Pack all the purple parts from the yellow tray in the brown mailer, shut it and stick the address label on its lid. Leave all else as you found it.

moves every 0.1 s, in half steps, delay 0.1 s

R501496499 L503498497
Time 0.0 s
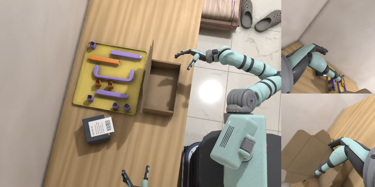C572 R543900419417506444448531580081t513490603i518589604m503590605e657909395 L486868289485499599598489515081t513510603i518411604m503411605e540936240

B499497502
L501496499 B496490508
R504498501 B493480516
B490470524
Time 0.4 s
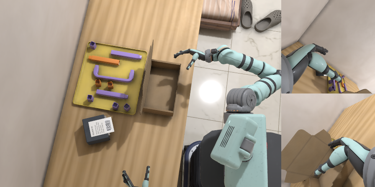C572 R542900419418506443447531579081t513490603i518589604m503590605e657909398 L487868288483499599598488517081t513510603i518411604m503411605e542936241

B487462531
B484454537
B483447542
B481442546
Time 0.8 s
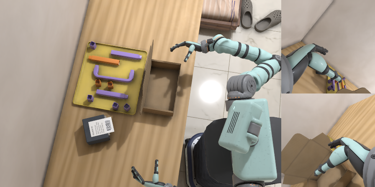C572 R538900430424506435439531573081t513490603i518589604m503590605e655909417 L497868294473499596596489527081t513510603i518411604m503411605e554935251

B480440548
B480438549
B480437550
B481439548
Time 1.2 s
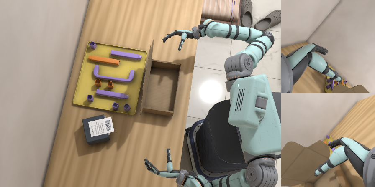C572 R530900444435506424429531563081t513490603i518589604m503590605e647909448 L510868304459499591591489541081t513510603i518411604m503411605e572935269

B482444545
B483449541
B485455536
B488463529
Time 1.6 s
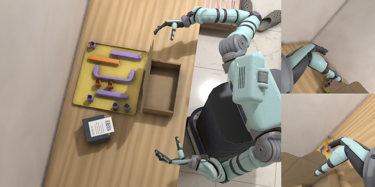C572 R520900456446505416421531553081t513490603i518589604m503590605e636909477 L520868314447500585584489553081t513510603i518411604m503411605e587935288

B490473522
B493482515
B497491507
hold
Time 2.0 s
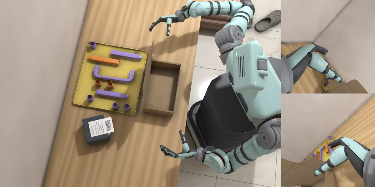C572 R516900461451505413418531548081t513490603i518589604m503590605e629909490 L524867319442500581581489558081t513510603i518411604m503411605e594936299

hold
B500499501
B499497502
B499496503
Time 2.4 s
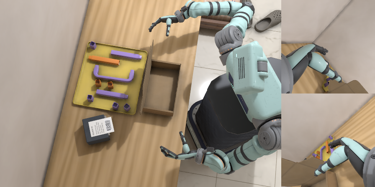C572 R515900460452506413418531548081t513490603i518589604m503590605e628909491 L524868318441499581581488558081t513510603i518411604m503411605e594935300

B498496504
B498495504
B498494505
B498494505
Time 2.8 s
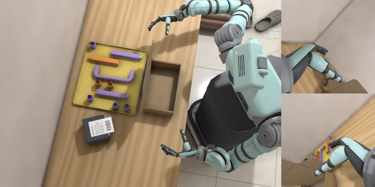C572 R515900461452506412417531547081t513490603i518589604m503590605e627909493 L525868320441499580580489559081t513510603i518411604m503411605e594935302

B497493506
B497492506
B497492507
B497491507
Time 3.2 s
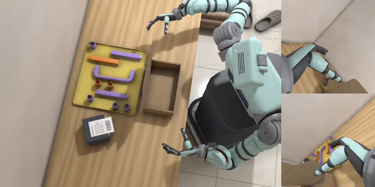C572 R513900463454506411416531545081t513490603i518589604m503590605e625909496 L526868321439499579579489560081t513510603i518411604m503411605e596935304

B497491507
B497491507
B496490508
B496490508
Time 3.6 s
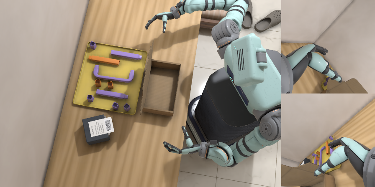C572 R511900464456506410415531543081t513490603i518589604m503590605e622909500 L527868323437500578577489562081t513510603i518411604m503411605e598935308

B496490508
B496490508
B497490508
B497491508
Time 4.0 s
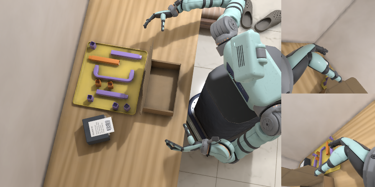C572 R509900466458506409414531541081t513490603i518589604m503590605e619909505 L529868325435500576576489564081t513510603i518411604m503411605e600935312

B497491508
B497491507
B497491507
B497491507
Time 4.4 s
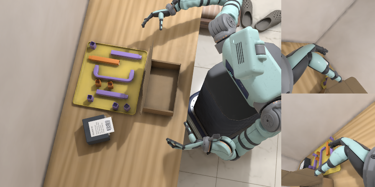C572 R507900467461506408413531539081t513490603i518589604m503590605e616909509 L530868327434500575574489566081t513510603i518411604m503411605e601935315

B497492506
B497493506
B497494505
B498494505
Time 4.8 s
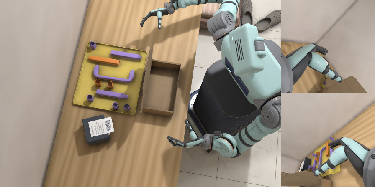C572 R505900469462506407413531537081t513490603i518589604m503590605e614909513 L531868329432500573573489567081t513510603i518411604m503411605e602935319

B498495504
B498495504
B499496503
B499497502
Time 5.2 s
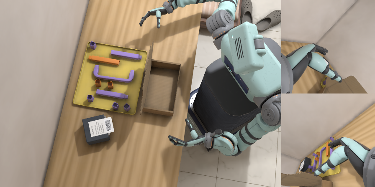C572 R504900469464506407412531536081t513490603i518589604m503590605e612909515 L532868330431500573572489568081t513510603i518411604m503411605e603935321

hold
B500499501
hold
hold
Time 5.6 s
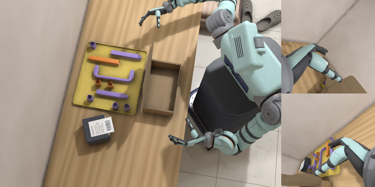C572 R504900470464506407412531536081t513490603i518589604m503590605e611909516 L532868330431499572572489569081t513510603i518411604m503411605e603935322

hold
hold
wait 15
R503494500 L503494500
R503484500e502472513 L504484501e517484475
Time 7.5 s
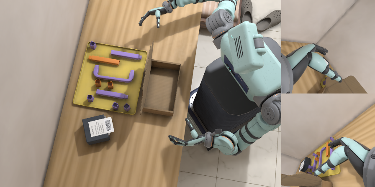C572 R504900470464506407412531536081t513490603i518589604m503590605e611909516 L532868330431500572572489569081t513510603i518411604m503411605e603935322

R504470501499500501500e501446523 L507470501499500501500e536464457
R507458501e501434525 L508456500e542448460
R506450500e496426529 L507448501e536438463
R503446500e493424529 L506446500e530434467
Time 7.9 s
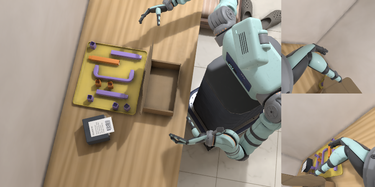C572 R504893470464505407412531536081t513490603i518589604m503590605e612899520 L532860331431499572572490569081t513510603i518411604m503411605e609928314

R501454501e494436524 L501454499e527442479
R501460499e495446517 L500460497e525448490
R501456499e495446517 L501458499e524448492
R503456500e494448516 L503458500e524448492
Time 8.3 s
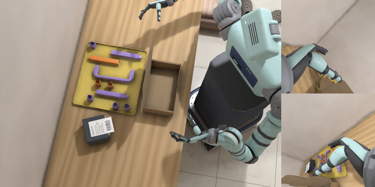C572 R504883470464505407412531536081t513490603i518589604m503590605e610884525 L532850331431499572572489569081t513510603i518411604m503411605e615914309

R503458500e495450514 L503460497e522448490
R503460500e494450513 L503460497e519448491
R503462500e495454512 L501462499e521450492
R501460499e495454512 L501462499e519448491
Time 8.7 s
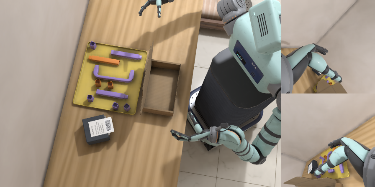C572 R504874470464505407412531536081t513490603i518589604m503590605e609873529 L532841331431499572572489569081t513510603i518411604m503411605e619902307

R500462500e493456510 L501466499e522450490
R500474500501500499500e496464507 L501478499501500499500e525456493
Re497478503 L501490499e519474491
Le507492493
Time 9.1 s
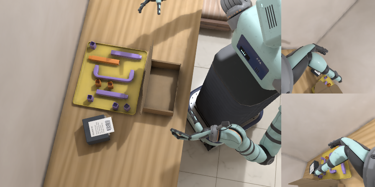C572 R504868470464505407412531536081t513490603i518589604m503590605e608863531 L532835331431500572572489569081t513510603i518411604m503411605e624891305

hold
hold
hold
R498494490507494504500t500502501i500498501m500498500
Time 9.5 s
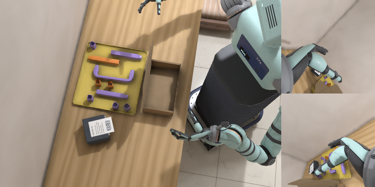C572 R504868470464505407412532536081t513490603i518589604m503590605e608862531 L532836330431500572572488569081t513510603i518411604m503411605e625890304

R495494479515488508500t500507501i500493501m500492500
R490494472520482510500t500511501i500489501m500488500
R487494469525478512500t500513500i500488500m500488500
R486496465526478513500t500512500i500489500m500488500
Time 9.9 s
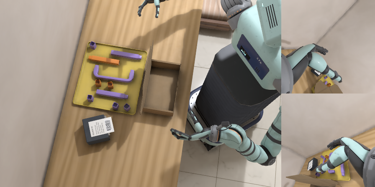C572 R502868465474515405407522529068t513499605i518579606m503580605e602859533 L532835330431500572572489569081t513510603i518411604m503411605e625890304

R485496463528478514500t500512500i500489500m500488500
R487496461528478514500t500513500i500489500m500488500
R488498462526478516500t500507500
R488502462523478516500t500508499i500496499m500498499
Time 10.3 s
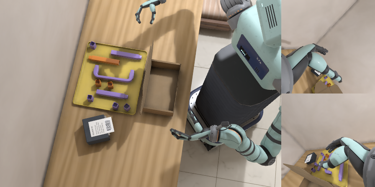C572 R499869456488533406401507515039t513514605i518565606m503565605e590855534 L532835330431500572572489569081t513510603i518411604m503411605e625890304

R488506460523478516500t500499500i500498500m500498500
R487510458525478517500t500501500m500499500
R487512458525478520500t501512498i500491499m500495499
R488516457522478520500t500501500i500498500m500498500
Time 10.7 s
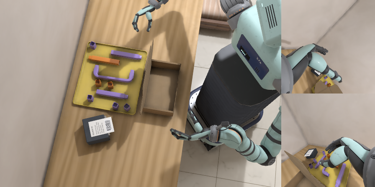C572 R495872447498549413400493498033t513517604i518562605m504563605e578853533 L532835330431500572572488569081t513510603i518411604m503411605e625890304

R488522457521478522500t500506499i500496499m500497500
R485526457521478522500t499496501i500502501m500500501
R485528457521478522500
R484530458519478520500
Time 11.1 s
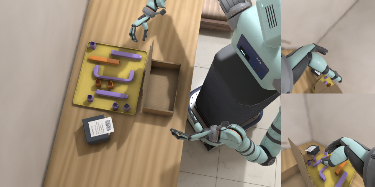C572 R492879438504563422405478478026t513521604i518559605m504560605e567854529 L532835330431500572572489569081t513510603i518411604m503411605e625890304

R482534460519476520500i500501500
R483536463519476520500
R481536464519476520500
R480536466519476520500
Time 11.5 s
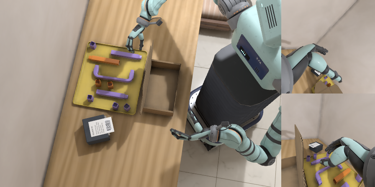C572 R487888429506575434415469457029t512519605i518560606m504560605e556860522 L532835330431500572572489569081t513510603i518411604m503411605e625890304

R479538467521474519500
R477538469519474517500
R475538472519474517500
R475540474518474519500
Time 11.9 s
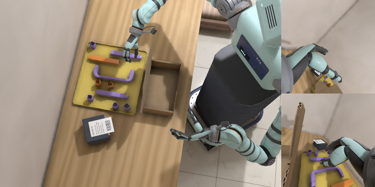C572 R482898423507584447431466436029t512518605i518560606m504560605e548868513 L532835330431500572572489569081t513510603i518411604m503411605e625890304

R475542477518474519500
R472542480518472519500
R471542482518472519500
R471542482516474518500
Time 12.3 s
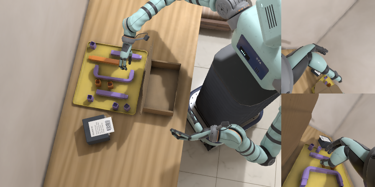C572 R475908418505592460452467419029t512518605i518560606m504560605e541875501 L532835330431500572572489569081t513510603i518411604m503411605e625890304

R471542482516474518500
R472542483518472519500
R474538484516474518500
R478528488513482512500
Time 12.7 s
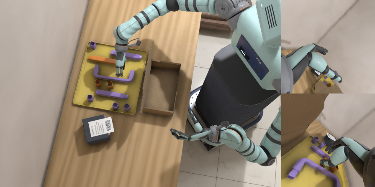C572 R468919414500596472475473407029t512518605i518560606m504560605e534878488 L532835330431500572572489569081t513510603i518411604m503411605e625890304

R487518494509488508500
R494508497506494505500
R500500500503498503500
hold
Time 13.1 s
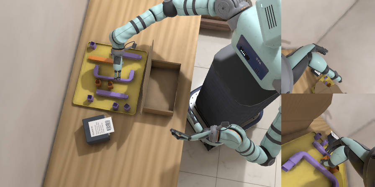C572 R465923413497597478484478404029t512518605i518560606m504560605e531878481 L532835330431500572572489569081t513510603i518411604m503411605e625890304

hold
hold
R501498499
hold
R503510500
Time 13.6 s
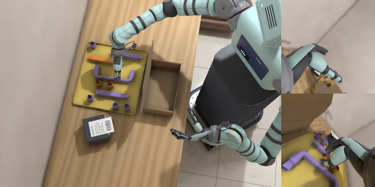C572 R465924413497597478484478404029t512518605i518560606m504560605e530878481 L532835330431500572572489569081t513510603i518411604m503411605e625890304

R501534499
R500546497500502500500
R501544496
R503540494
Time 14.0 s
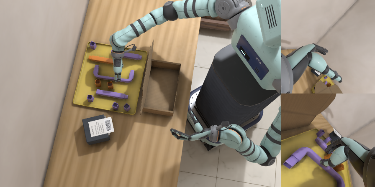C572 R464932413497597478484477404029t512518605i518560606m504560605e531881477 L532835330431500572572489569081t513510603i518411604m503411605e625890304

R501538496
R501526499
R504510498
R503500500
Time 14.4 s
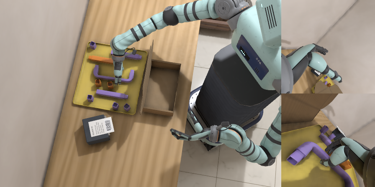C572 R464939412497597478484477404029t512518605i518560606m504560605e532884472 L532835330431500572572489569081t513510603i518411604m503411605e625890304

hold
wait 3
R503492500
hold
hold
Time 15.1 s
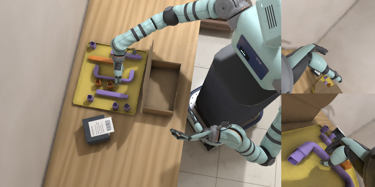C572 R464939412496597478484478404029t512518605i518560606m504560605e532884472 L532835330431500572572489569081t513510603i518411604m503411605e625890304

R503496500
hold
Rt500503500i500497500m500497500
Rt500506500i500494500m500495500
Ri500494500m500494500
Rt500505500i500494500m500494500
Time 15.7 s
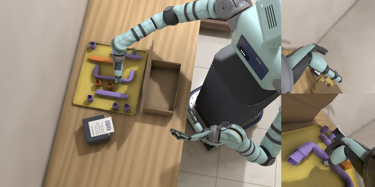C572 R464939412496597478484478404022t512522605i518556606m504557606e532884472 L532835330431500572572489569081t513510603i518411604m503411605e625890304

Rt500504500i500494500m500494500
Rt500505500i500494500m500494500
Rt500505500i500493500m500494500
Rt501505499i500496499m500498499
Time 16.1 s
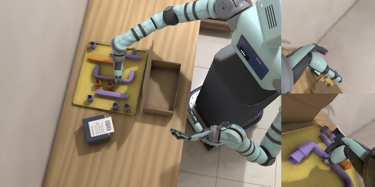C572 R464939412496597478484478404012t512526605i518550606m504550606e532884472 L532835330431500572572489569081t513510603i518411604m503411605e625890304

Rt502517494i499489495m500495497
Rt503528487i499482491m500491495
R503494500t504531484i499479489m501490494
R503474500t504531484i498478489m501488494
R503450500500502503500
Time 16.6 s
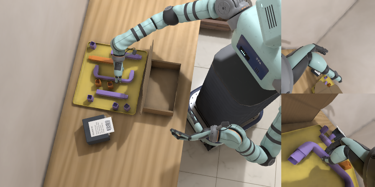C572 R464939412496597478484478404008t513528604i518549605m503549605e532884473 L532835330431500572572489569081t513510603i518411604m503411605e625890304

R501426499499506507500
R500410497496510510500i498479490
R497402494495512512500
R492396488495514514500
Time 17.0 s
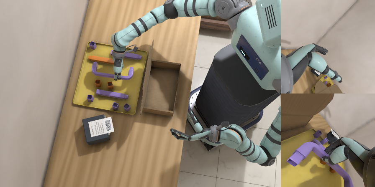C572 R464924411491597478480476405008t513528604i518548605m504549605e532880481 L532835330431500572572489569081t513510603i518411604m503411605e625890304

R492394485494516516500 L501498499
R492396482494516516500
R492396482494516516500
R493394481494516516500
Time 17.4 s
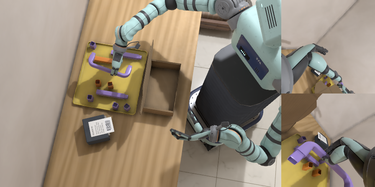C572 R461902408477594476472470409008t513528604i517549605m504549605e530873488 L532835330431500572572489569081t513510603i518411604m503411605e625890304

R496396478494516516500
R499394477492518517500
R503396476492518517500
R510398474491520519500
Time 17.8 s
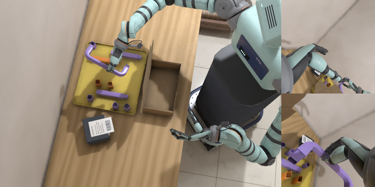C572 R459878404462589476464462415008t513528604i517549605m504549605e527865490 L532835330431500572572489569081t513510603i518411604m503411605e625890304

R523400472488522519500
R535404470485522519500e490506469
R549418469485524519500
R564432468485526519500
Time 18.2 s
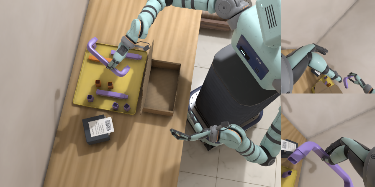C572 R463857398446581476458449425008t513528604i517549605m504549605e525863486 L532835330431500572572489569081t513510603i518411604m503411605e625890304

R576450469484528518500
R588466469484530515500
R598484470484530512500
R603500472483530509500
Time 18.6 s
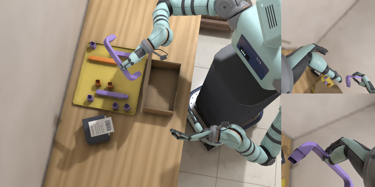C572 R478845391431570480451435442008t513528604i517549605m504549605e524871474 L532835330431500572572489569081t513510603i518411604m503411605e625890304

R604514475485532505500
R602526476487532502500
R595542478490532496500
R587558484490532491500
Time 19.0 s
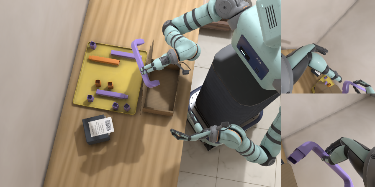C572 R500847386424564489443426464008t513528604i517549605m504549605e533886452 L532835330431500572572489569081t513510603i518411604m503411605e625890304

R572572489492530485500e584558443
R555584493492528479500e582550466
R535594500493526475500e581546485
R519598506493522472500e575540500
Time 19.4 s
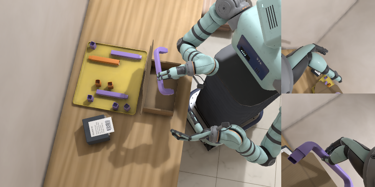C572 R516863384430571500430431485008t513528604i517549605m504549605e551899439 L532835330431499572572489569081t513510603i518411604m503411605e625890304

R506600508493518469500e566534511
R496600513494518468500e556526513
R489598515494516468500e546520515
R485596513493516469500e539516514
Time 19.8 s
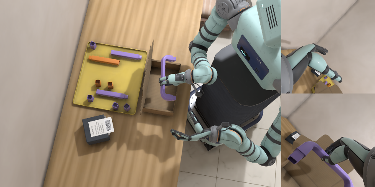C572 R518886385448585506415448501008t513528604i517549605m504549605e566907441 L532835330431499572572489569081t513510603i518411604m503411605e625890304

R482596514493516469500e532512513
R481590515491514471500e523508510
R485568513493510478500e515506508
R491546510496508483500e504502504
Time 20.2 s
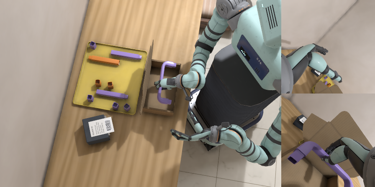C572 R515908388470595506406470514008t513528604i517549605m504549605e573910444 L532835330431499572572489569081t513510603i518411604m503411605e625890304

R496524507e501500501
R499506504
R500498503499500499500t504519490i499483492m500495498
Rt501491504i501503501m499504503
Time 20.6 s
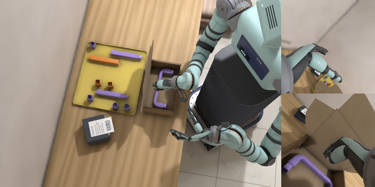C572 R514915389478597505404477518000t512540600i517543604m504542602e574910444 L532835330431499572572489569081t513510603i518411604m503411605e625890304

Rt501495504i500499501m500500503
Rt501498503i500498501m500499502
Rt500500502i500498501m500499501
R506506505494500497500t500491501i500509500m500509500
